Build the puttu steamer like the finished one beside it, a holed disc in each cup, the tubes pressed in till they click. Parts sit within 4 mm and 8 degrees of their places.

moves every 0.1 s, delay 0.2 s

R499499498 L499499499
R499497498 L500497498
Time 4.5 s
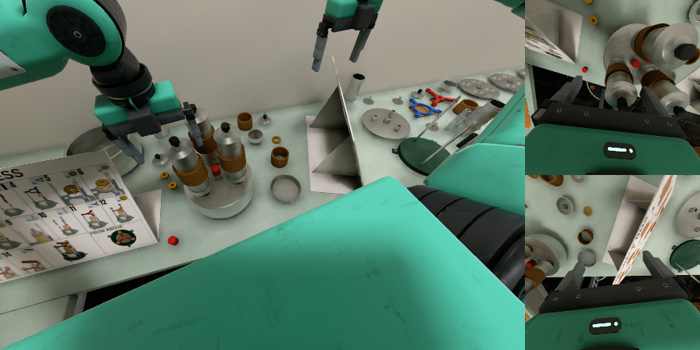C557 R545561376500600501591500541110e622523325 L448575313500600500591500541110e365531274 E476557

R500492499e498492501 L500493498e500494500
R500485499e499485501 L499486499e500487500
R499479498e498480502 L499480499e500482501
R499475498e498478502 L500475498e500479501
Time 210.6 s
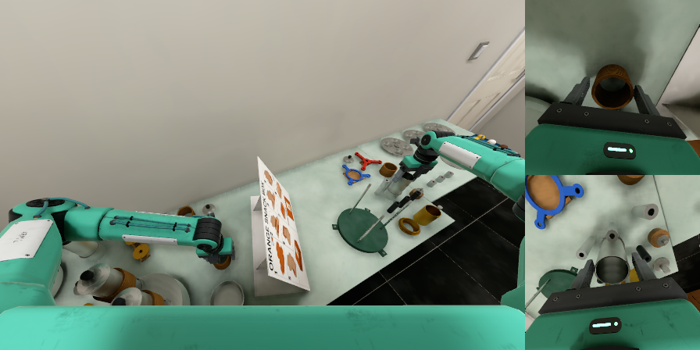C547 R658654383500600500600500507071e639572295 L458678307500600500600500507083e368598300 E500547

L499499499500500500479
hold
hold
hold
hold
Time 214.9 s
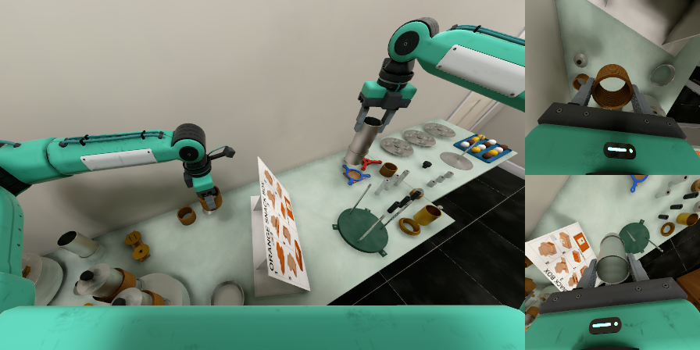C547 R574576366500600500599500490055e635538297 L454620336500600500534499406067e366562307 E500547

hold
hold
hold
hold
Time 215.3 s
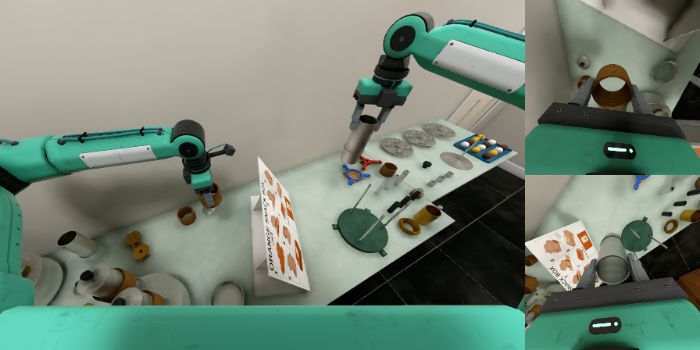C547 R572575366500600500599500490055e634537298 L454619337500600500531500405067e366562307 E500547

L500499499
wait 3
B499503501
B496512506
R498498498 B492524513
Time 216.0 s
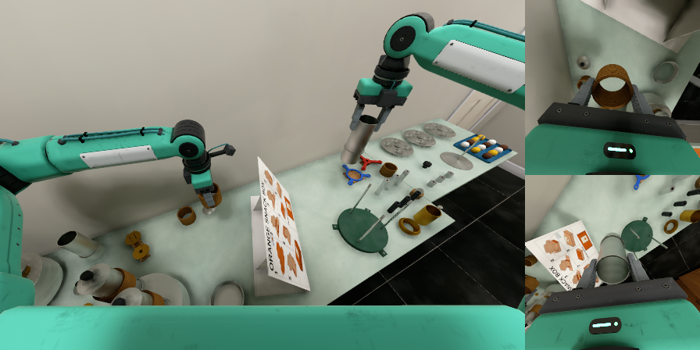C547 R572575366500600500599500490055e634538298 L454619337500600500531500405067e366562308 E500547

B487535520
B483544525
B481552529
B480557531
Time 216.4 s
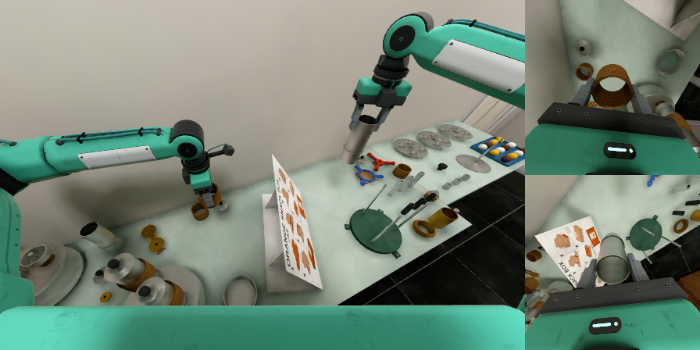C547 R571575365500600500600500490055e633537297 L453619336500600500532500405067e364562306 E500547

B479557532
B479555531
B481552529
B483545525
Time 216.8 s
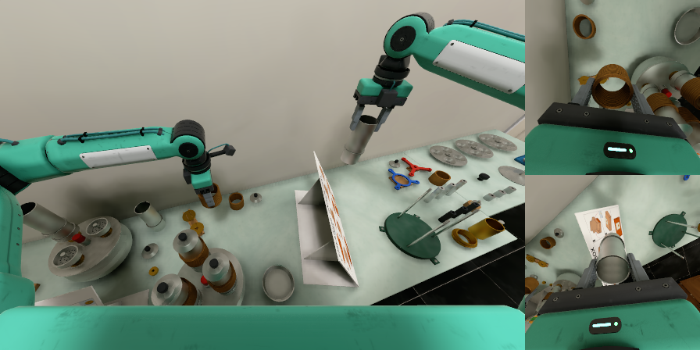C547 R572575365500600500600500490055e639537297 L454619336500600500531500405067e371562310 E500547

B487536520
B491525514
B496513508
B498506504
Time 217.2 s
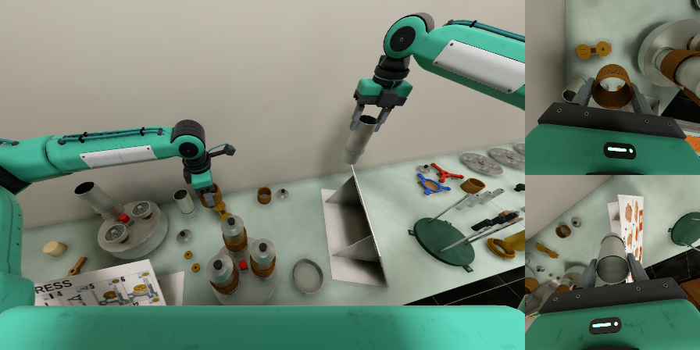C547 R573575366500600500600500490055e638538298 L455619337501600500531500405067e370562309 E500547

B499512507
B497525513
B495538519
L489500497500500499500 B494548524
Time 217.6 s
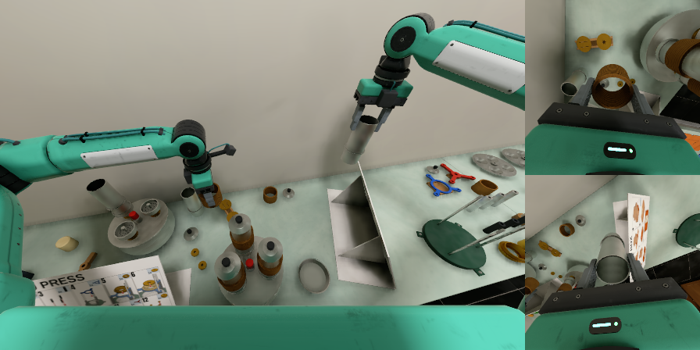C547 R572576366499600500599501490055e633538297 L453619337499600500531500405067e365562308 E500547

B493556528
B492560530
B492560530
B492558530
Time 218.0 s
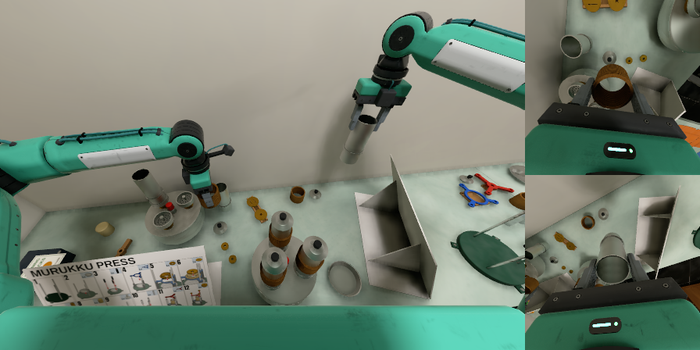C547 R572575365500600500600500490055e635537298 L454619336500600500531500405067e366562307 E500547

B493555529
B494549525
B495540520
B496528515
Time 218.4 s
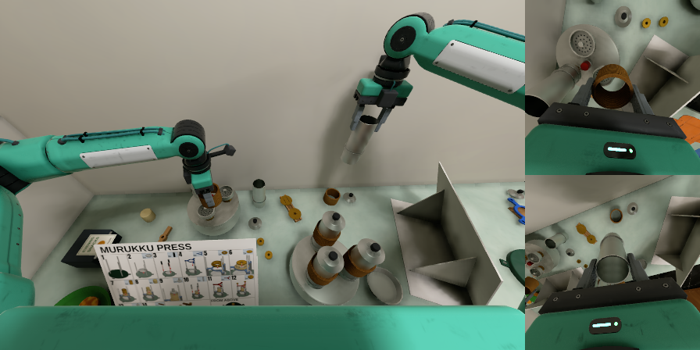C547 R572575365500600500599500490055e635538298 L454619337500600500531500405067e367562308 E500547

B498515509
hold
hold
hold
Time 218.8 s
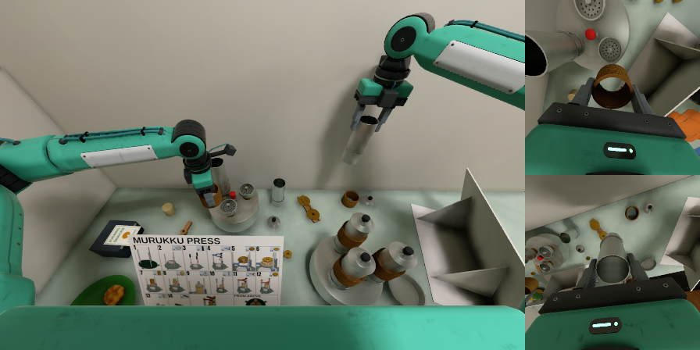C547 R573575366500600500599500490055e636538298 L455619337500600500531500405067e368562308 E500547

hold
hold
hold
hold
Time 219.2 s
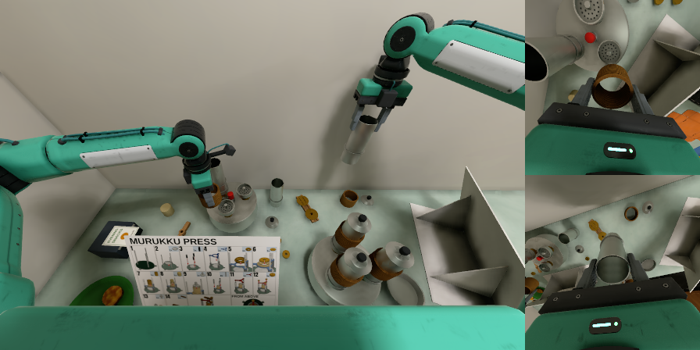C547 R572575366500600500599500490055e634538298 L454619337500600500531500405067e366562308 E500547

hold
hold
hold
hold
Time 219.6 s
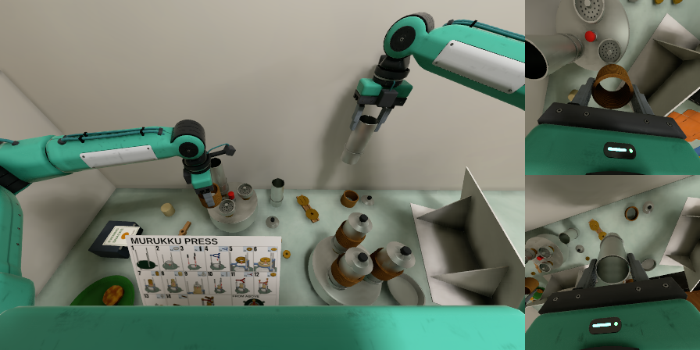C547 R572575366500600500599500490055e634538298 L454619337500600500531500405067e366562308 E500547

L499493499500498500500
L499484499500494500500
L500471501500490500500
L500462504500486500500
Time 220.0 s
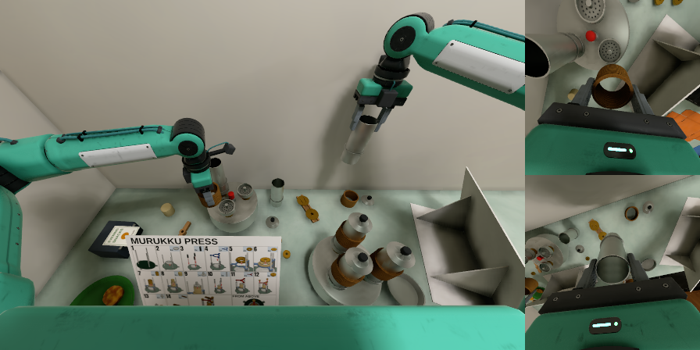C547 R572575366500600500599500490055e634538298 L454616337500600500535500406067e366560308 E500547

L499458513500483500500
L498461523500482500500
L498474534500482500500e512486509
L498489542500482500500e514491511
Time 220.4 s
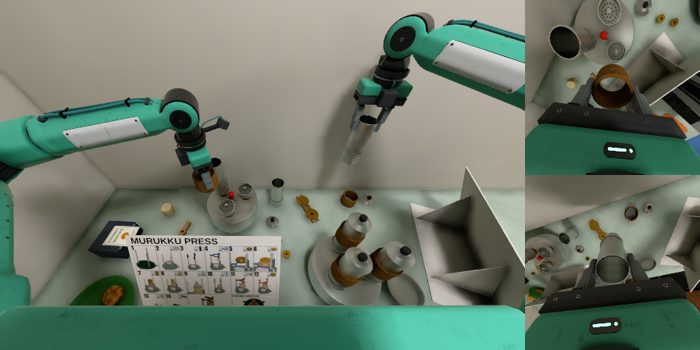C547 R572575366500600500599500490055e634538298 L454599343500600500557500418067e368553309 E500547

L498501544501483500500
L498509540501485500500
L498510528500489500500
L499507516501493500500
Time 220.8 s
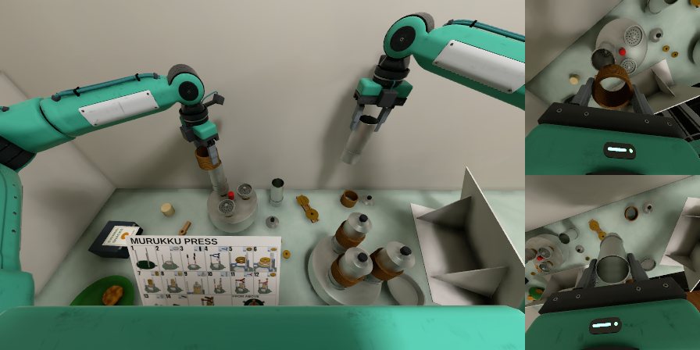C547 R572575366500600500599500490055e634538298 L453598362500600499576499435067e373552314 E500547

L500503506
L499501500501499500500
hold
hold
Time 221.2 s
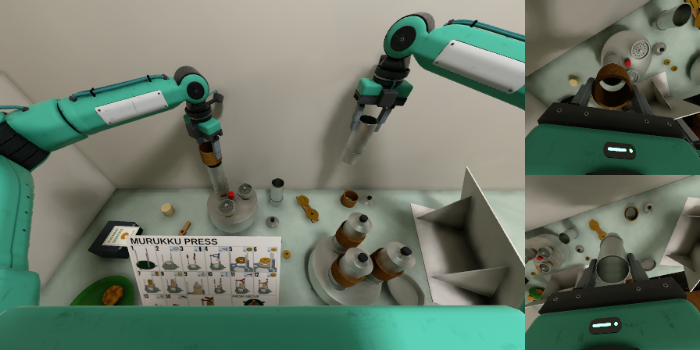C547 R572575365500600500599500490055e634538297 L453600366500600500580500440067e375553315 E500547

L500499499
hold
hold
hold
hold
hold
L499499499
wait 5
L500505499
L500509499
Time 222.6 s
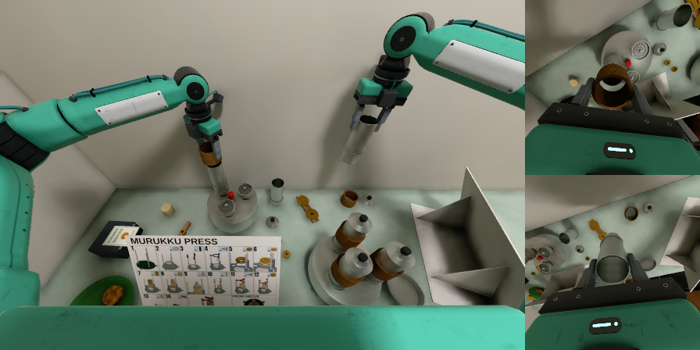C547 R572575365500600500599500490055e634538298 L453600366500600500580500441067e375553315 E500547

L500508499
L500505499
L500504499
L500504499
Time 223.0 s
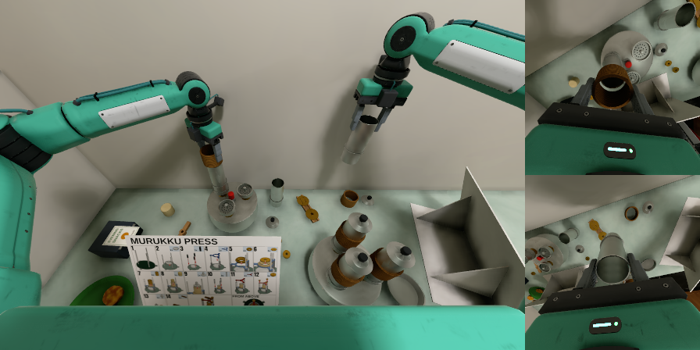C547 R572575365500600500599500490055e634538297 L453603367500600500580500441067e375555315 E500547

L499505498
L499505498
L499505499
L499504499
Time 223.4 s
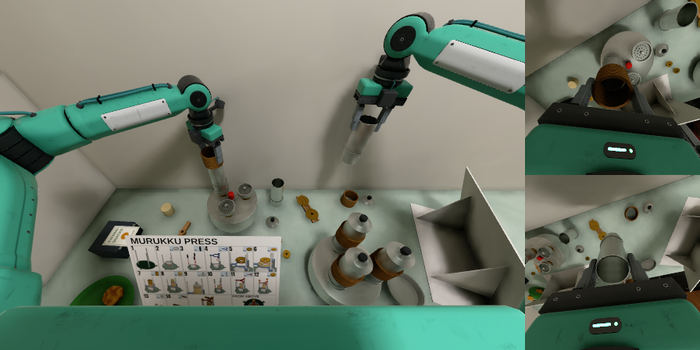C547 R572575365500600500599500490055e634538298 L453605367500600500580500441067e375555315 E500547

hold
hold
hold
L500505499
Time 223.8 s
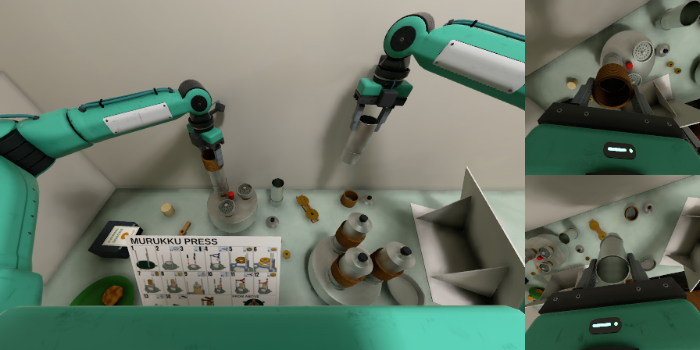C547 R572575365500600500599500490055e634538297 L453607366500600500580500441067e375557315 E500547

L500513499
L500525499e501509501
L500535499
L500536499
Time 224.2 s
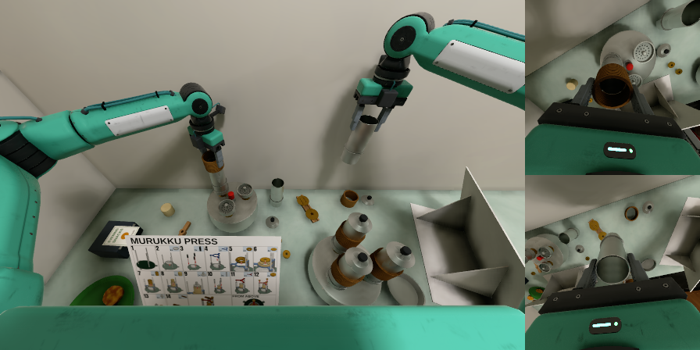C547 R572575365500600500599500490055e634538298 L453611367500600500580500441067e375559315 E500547

L500531498
L499523498
L499514498
L500505499
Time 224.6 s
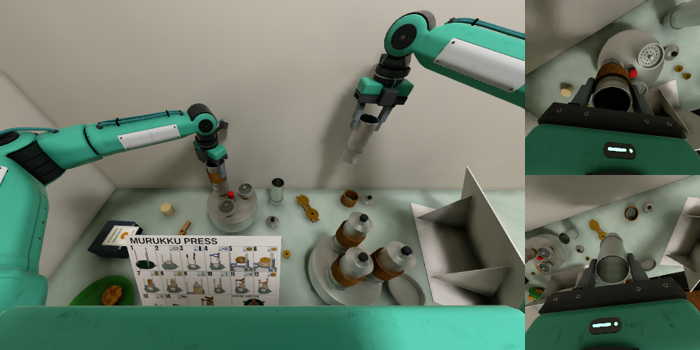C547 R572575365500600500599500490055e634537297 L453626366500600500580500441067e375565315 E500547

L500501499
hold
hold
L499500498500500500514
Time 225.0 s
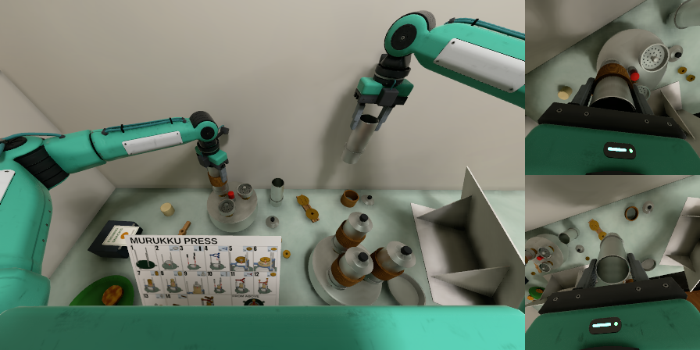C547 R572575365500600500599500490055e634537298 L453629367500600500580500441067e375566315 E500547

hold
L500499499
hold
R496499498 L500496499
R489501498 L499493499
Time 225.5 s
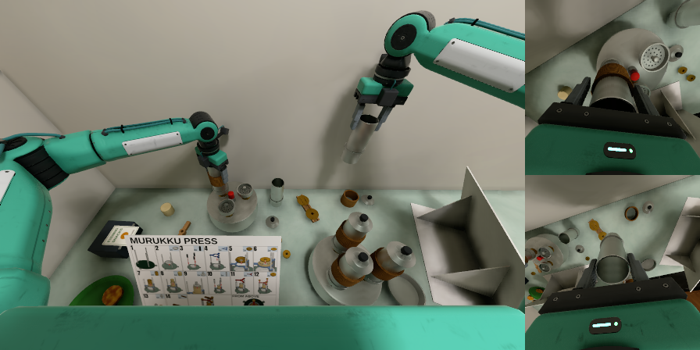C547 R572575365500600500599500490055e634537298 L453629366500600500580500441081e375566315 E500547

R477505498 L499486499
R463509498 L499477499e501489501
R453511498 L499469499e500483501
R449513498 L498463499
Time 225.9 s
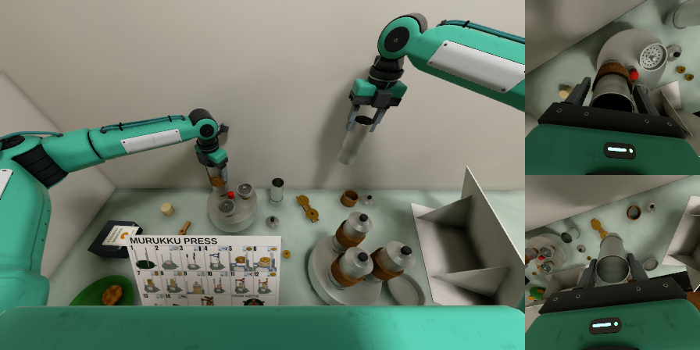C547 R567576365500600500599500490055e632537300 L453626367500600500580500441081e375565315 E500547

R448513498e469500527 L498462498500499500500
R447513498e466499527 L498463497500497500500
R447513497e464500526 L493471493500495500497
R448513497e462501525 L483481486500492500500
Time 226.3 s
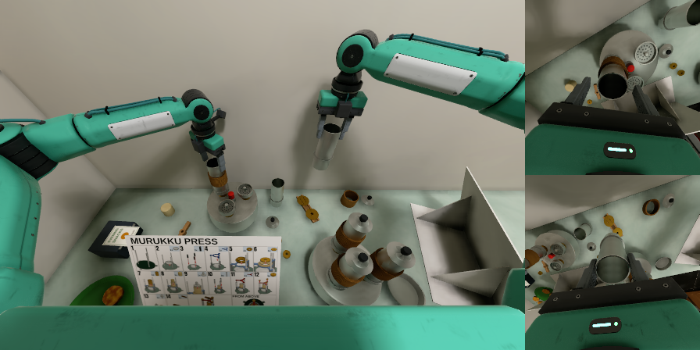C547 R546583365500600500599500490055e621537311 L453611366500600500581500441081e375557315 E500547

R448513498500501500500e460503524 L475490479500489500497
R447514498e457504523 L470496475500487500500
R447514498e456505521 L467502474499486500500
R448514497e455507519 L467506474499486500500
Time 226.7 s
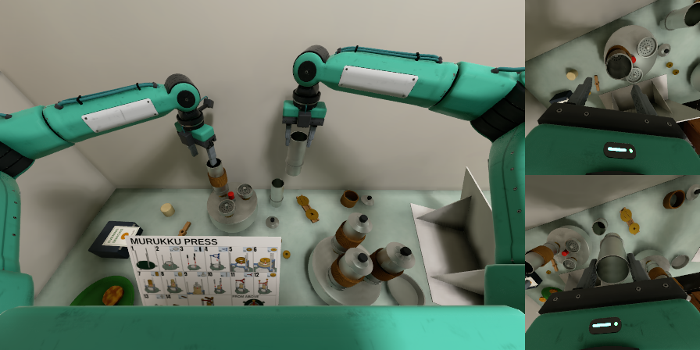C547 R519591365500600500599500489055e600537324 L444602360500600501589500454075e365554306 E500547

R450515497e455508516 L469509475500487500496
R451517498e454509514 L471512475500487500500
R454520498e456513512 L475515478500487500500
R459524498e461515509 L481518484500489500500
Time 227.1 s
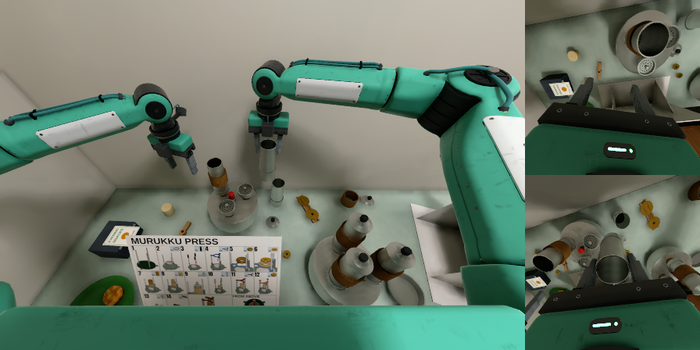C547 R499597364500600500599500489055e586539330 L432605350500600500596500471071e356555296 E500547

R471524499e470514506 L489518490499492500500
R486519499 L496513494499495501500
R497511500 L501507497500497501500
hold
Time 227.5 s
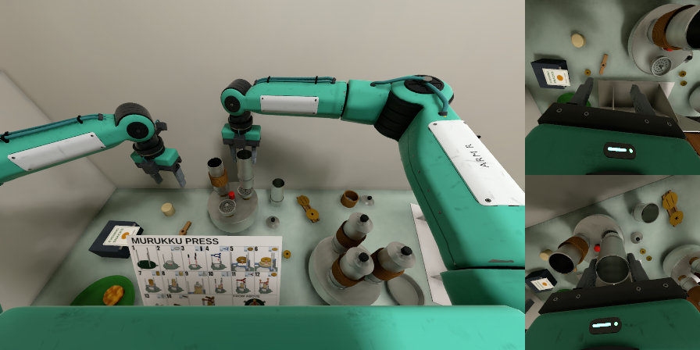C547 R481607364500600500599500489055e569545334 L423613343501600500599499487071e350559286 E500547

R502499498
hold
hold
hold
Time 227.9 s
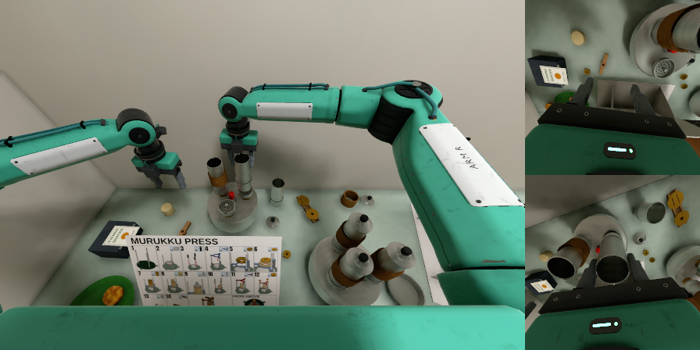C547 R479611364500600500599500489055e567546334 L422615342500600500599500490071e349559286 E500547

hold
hold
hold
hold
hold
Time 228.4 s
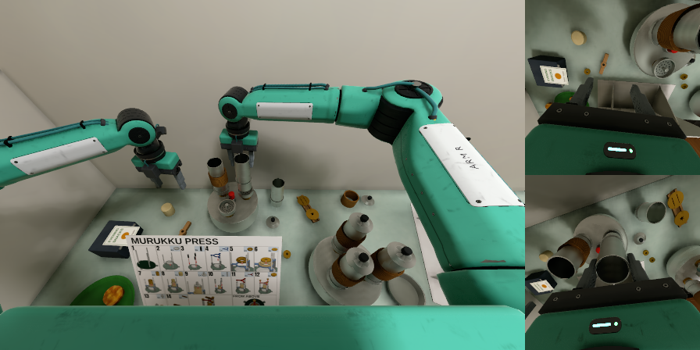C547 R479611364500600500599500489055e568546334 L422615343500600500599500490071e349559286 E500547

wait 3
R502505499
R502510499
R502509499
R502505499
R501504498
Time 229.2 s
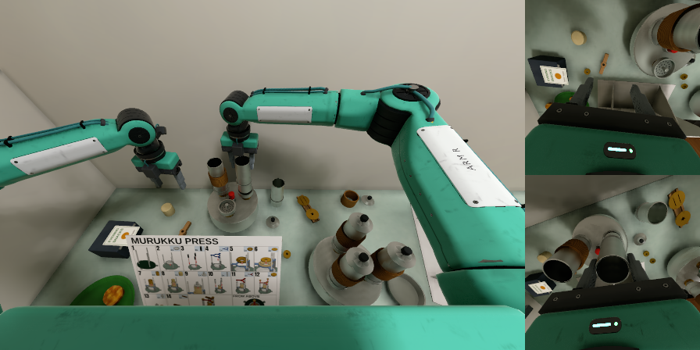C547 R480614364500600500599500489055e568548334 L422615343500600500599500490071e349559286 E500547

R501504498
R501504499
R501503499
R501501499
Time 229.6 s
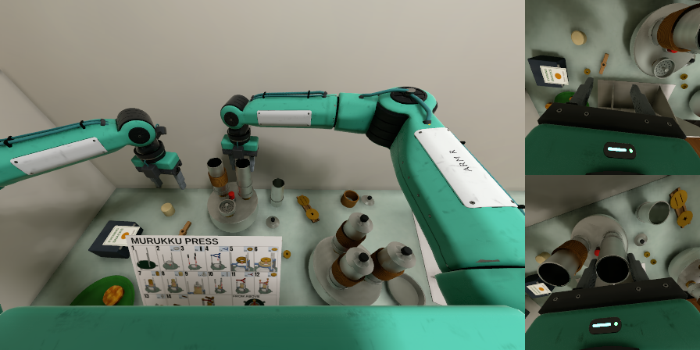C547 R480616364500600500599500489055e568550334 L422615343500600500599500490071e349559286 E500547

hold
hold
R501502498
R501505498
R501507499
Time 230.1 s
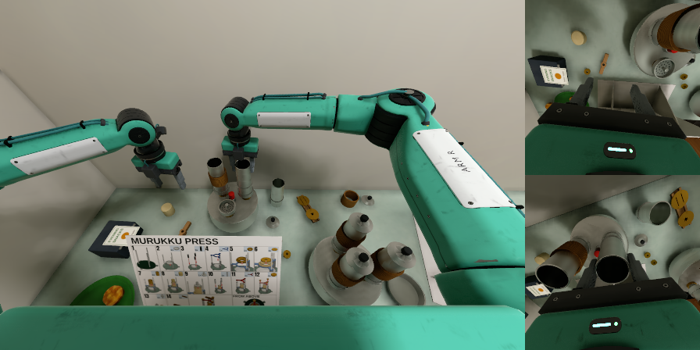C547 R480617364500600500599500489055e568550334 L422615343500600500599500490071e349559286 E500547

R502509499
R502512499
R502516499
R502519499
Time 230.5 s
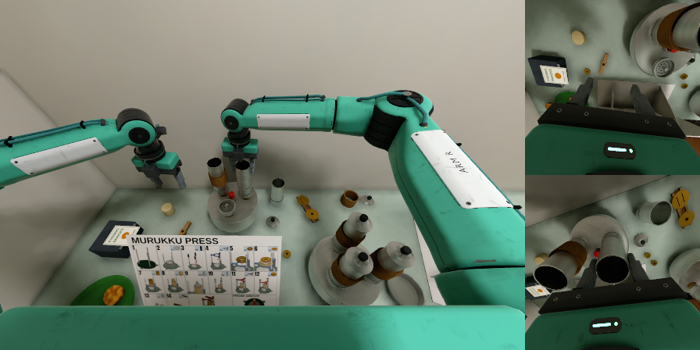C547 R480619365500600500599500489055e567551335 L422615343500600500599500490071e349559286 E500547

R502521499
hold
R502517499 L501499501
hold
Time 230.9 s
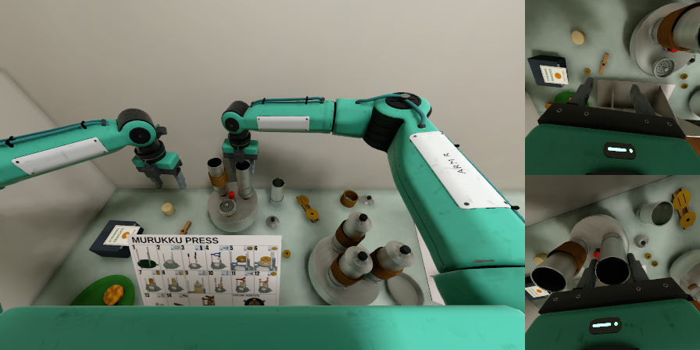C547 R479620365500600500599500490055e567553336 L422615343500600500599500490071e349560287 E500547

hold
hold
R502508499e499500500
R502501499
R502497499
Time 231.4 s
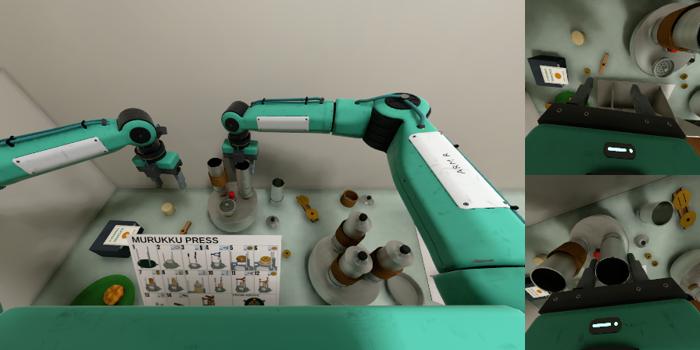C547 R479620365500600500599500489055e567552336 L422615343500600500599500490071e349560287 E500547

R502495498
R501493498
R501492498
R501494498
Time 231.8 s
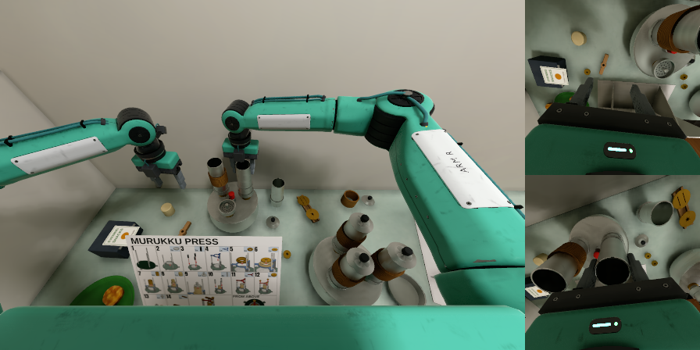C547 R480619364500600500599500489055e568551334 L423615343500600500599500490071e349559286 E500547

hold
hold
hold
hold
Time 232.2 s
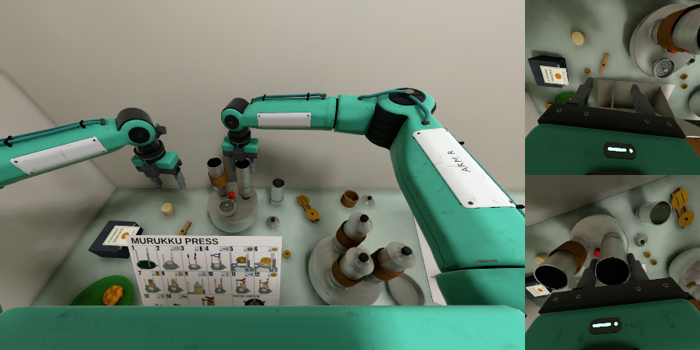C547 R480618364500600500599500489055e568550334 L422615343500600500599500490071e349559286 E500547

R501501499
R501503499
R501503499
R501502499
R501501498
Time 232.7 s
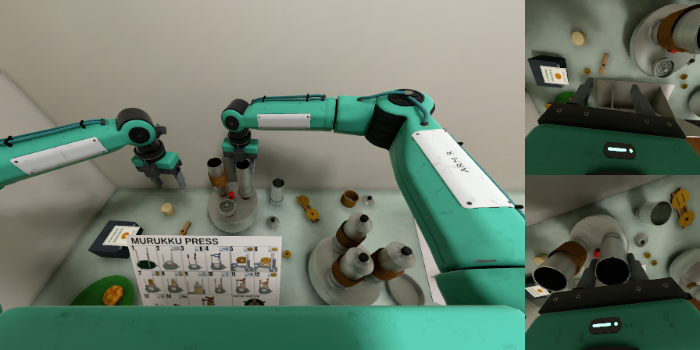C547 R480619364500600500599500489055e568551335 L422615343500600500599500490071e349559286 E500547

hold
hold
hold
hold
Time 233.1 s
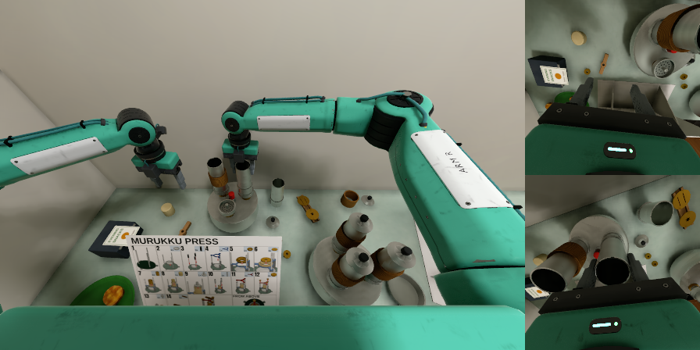C547 R480620364500600500599500489055e568551335 L422615343500600500599500490071e349559286 E500547

hold
R501500499
hold
hold
R501501498500500500513
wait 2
R501499499
